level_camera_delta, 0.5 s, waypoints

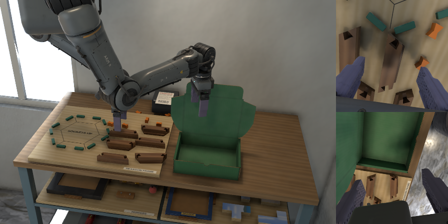R 138 736 1235, 0 100 0, 21 0 -98, 94. L -176 920 1390, 0 100 0, 15 0 99, 84. Base. Camera 1007, 2 53 85, 100 -3 0

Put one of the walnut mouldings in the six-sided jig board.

R500500500 L517539496500500500470
